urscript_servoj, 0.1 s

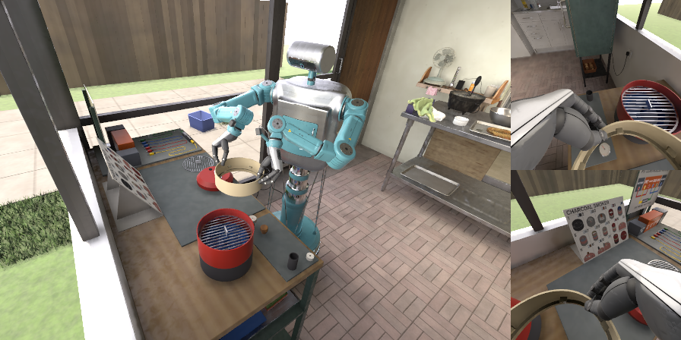R joints 78 28 -66 101 43 -108 151, 571 -145 270, 46 38 -80, 18 -93 -33, 0, tips 15 38 124, 21 52 125, 4 53 126. L joints 75 12 -62 92 34 -113 151, 574 59 271, 46 -39 -80, -20 -92 34, 0, tips 15 -37 124, 21 -51 126, 4 -52 124. Torso joints 349. Base. Camera 1260 460 832, -71 -44 -55, -55 83 5
servoj([1.3574, 0.4871, -1.1501, 1.7663, 0.7427, -1.8906, 2.6433]) # right
rq_move(255) # right
set_thumb([0.015, 0.038, 0.124]) # right
set_index([0.021, 0.052, 0.125]) # right
set_middle([0.004, 0.053, 0.126]) # right
servoj([1.3114, 0.2070, -1.0891, 1.6070, 0.5849, -1.9671, 2.6300]) # left
rq_move(255) # left
set_thumb([0.015, -0.037, 0.124]) # left
set_index([0.021, -0.051, 0.126]) # left
set_middle([0.004, -0.052, 0.124]) # left
set_torso([0.349])
set_base([0.000, 0.000, 0.0000])

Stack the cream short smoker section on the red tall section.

servoj([1.3568, 0.4895, -1.1472, 1.7708, 0.7452, -1.8900, 2.6442]) # right
set_thumb([0.017, 0.052, 0.118]) # right
set_index([0.021, 0.046, 0.122]) # right
set_middle([0.005, 0.047, 0.123]) # right
servoj([1.3073, 0.2139, -1.0824, 1.6172, 0.5904, -1.9614, 2.6268]) # left
set_thumb([0.017, -0.053, 0.119]) # left
set_index([0.020, -0.042, 0.122]) # left
set_middle([0.004, -0.050, 0.123]) # left
set_base([0.030, 0.049, -0.0263])
